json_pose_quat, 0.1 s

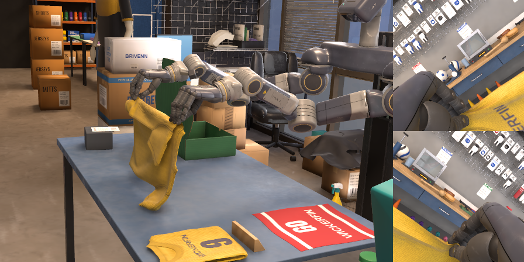R 754 -293 1090, 59 -3 -81, 81 -5 59, 0, tips 14 39 125, 22 51 126, 4 51 127, -12 47 122, -28 49 110. L 755 66 1089, 59 0 -81, -81 0 -59, 0, tips 16 -38 124, 21 -52 126, 2 -50 125, -12 -47 122, -28 -49 110. Base. Camera 1274 1330 1385, -41 -88 -23, -91 41 3
{"right": {"position": [0.754, -0.293, 1.090], "rotation": [0.225, 0.691, 0.653, 0.212], "gripper": 0.000, "thumb": [0.014, 0.039, 0.125], "index": [0.022, 0.051, 0.126], "middle": [0.004, 0.051, 0.127], "ring": [-0.012, 0.047, 0.122], "little": [-0.028, 0.049, 0.110]}, "left": {"position": [0.755, 0.066, 1.089], "rotation": [0.217, -0.672, 0.673, -0.220], "gripper": 0.000, "thumb": [0.016, -0.038, 0.124], "index": [0.021, -0.052, 0.126], "middle": [0.002, -0.050, 0.125], "ring": [-0.012, -0.047, 0.122], "little": [-0.028, -0.049, 0.110]}, "base": [0.000, 0.000, 0.000]}

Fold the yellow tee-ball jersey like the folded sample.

{"right": {"position": [0.737, -0.294, 1.074], "rotation": [0.216, 0.697, 0.653, 0.201], "thumb": [0.020, 0.080, 0.102], "index": [0.019, 0.028, 0.114], "middle": [0.005, 0.037, 0.119], "ring": [-0.012, 0.048, 0.122]}, "left": {"position": [0.738, 0.066, 1.074], "rotation": [0.207, -0.675, 0.676, -0.210], "thumb": [0.020, -0.077, 0.103], "index": [0.018, -0.027, 0.114], "middle": [0.005, -0.040, 0.119], "ring": [-0.012, -0.048, 0.122]}}
